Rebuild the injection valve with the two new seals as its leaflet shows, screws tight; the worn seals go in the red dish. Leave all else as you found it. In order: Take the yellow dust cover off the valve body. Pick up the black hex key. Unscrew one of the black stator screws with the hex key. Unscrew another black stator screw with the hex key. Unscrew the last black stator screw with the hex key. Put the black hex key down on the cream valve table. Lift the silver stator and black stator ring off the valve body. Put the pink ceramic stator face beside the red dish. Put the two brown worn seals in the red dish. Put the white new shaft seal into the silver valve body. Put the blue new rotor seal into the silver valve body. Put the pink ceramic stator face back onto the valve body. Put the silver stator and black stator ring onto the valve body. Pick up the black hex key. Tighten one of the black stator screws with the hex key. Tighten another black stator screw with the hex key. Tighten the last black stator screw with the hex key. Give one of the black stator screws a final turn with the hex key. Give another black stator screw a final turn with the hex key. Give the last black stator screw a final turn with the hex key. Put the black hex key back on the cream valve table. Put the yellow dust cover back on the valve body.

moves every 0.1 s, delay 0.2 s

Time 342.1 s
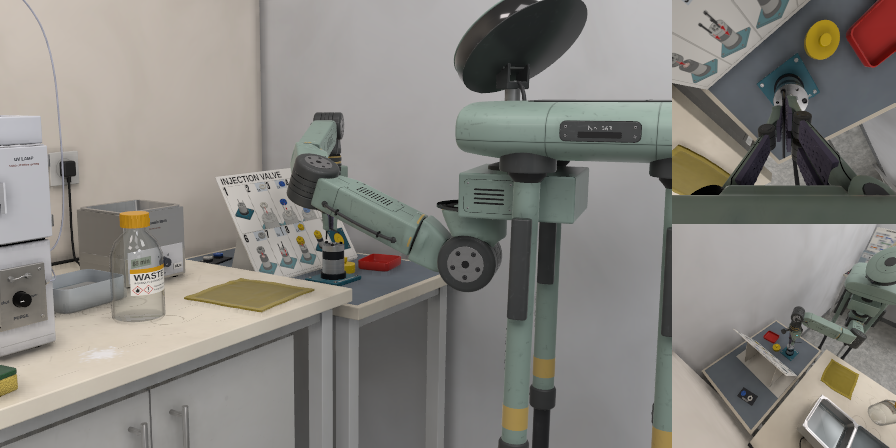C509 R495578743500600500598500521003e488542657

R492500502500558500500
R493500504500559500500
R494500506500559500500e503498505
R495500507500560501500e504495506
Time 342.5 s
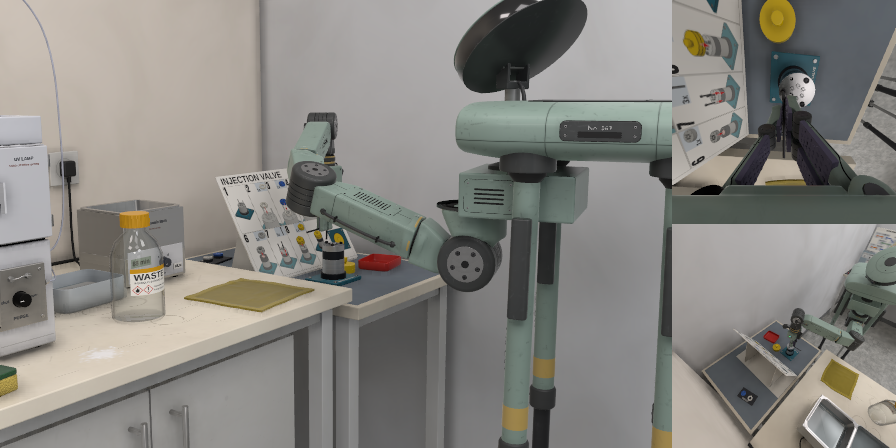C509 R491578744500600500580500439003e487546658

R496499508500558501500
R498501509500558500500
R500501509500558500500
R502500508500559500500e505498507
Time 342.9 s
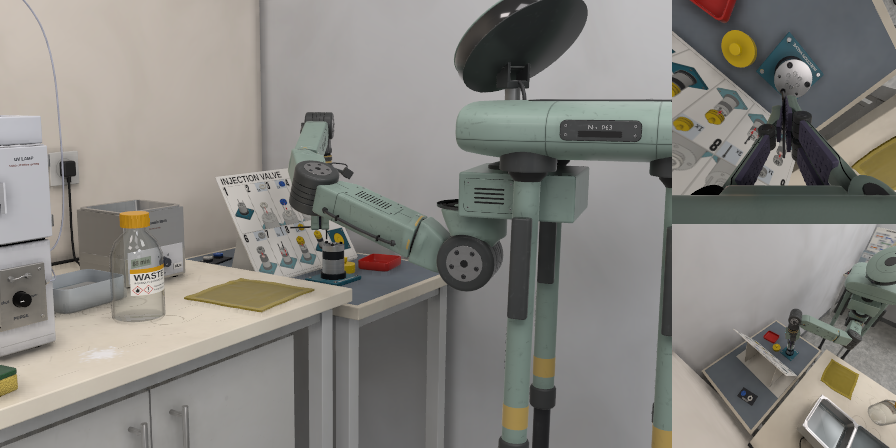C509 R489578747500600500505500400003e488546661

R505499508500559500500e506494505
R505499507501554500500e503499505
R504500504500541500500e502501504
R502501502500523500500
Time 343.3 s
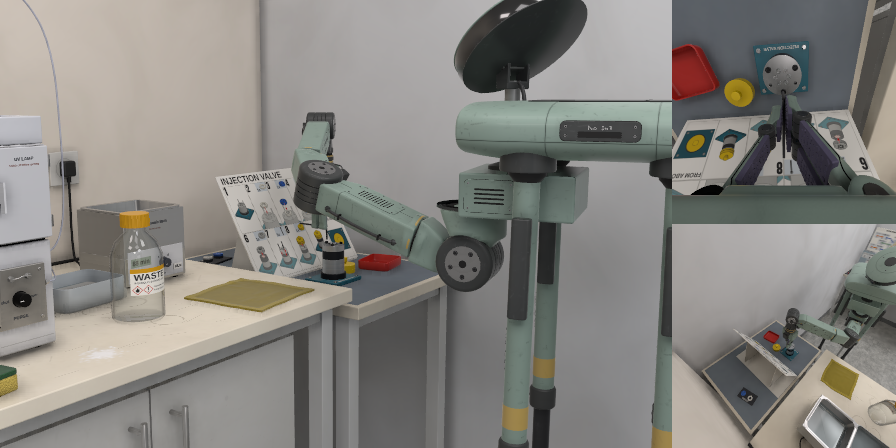C509 R491578751500600500420500439003e491546665

R501500501500510500500
hold
hold
R500501500
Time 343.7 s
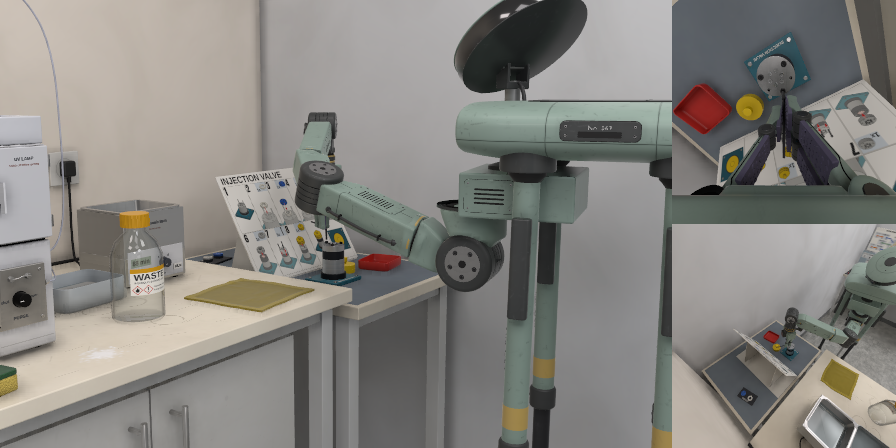C509 R491579752500600500409500458003e491546666

R500502500
R500504499
R500505499
R500503500
hold
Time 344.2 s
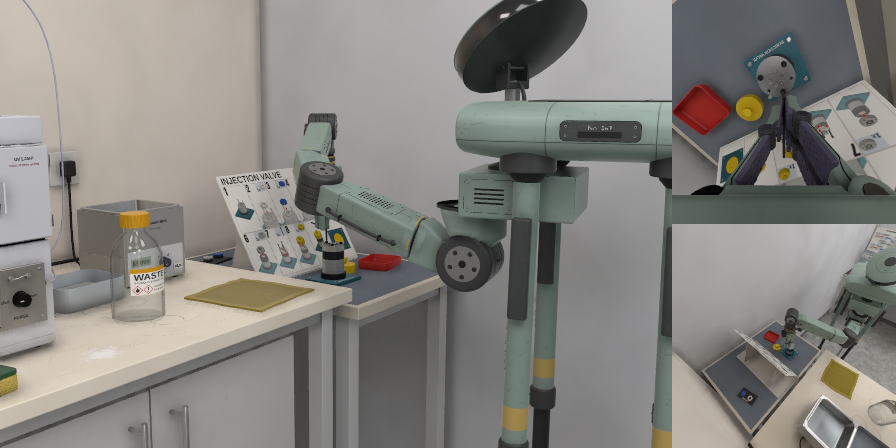C509 R491579751500600500409500458003e491547666

hold
R500499500
R500497500
R500499500
R500503500
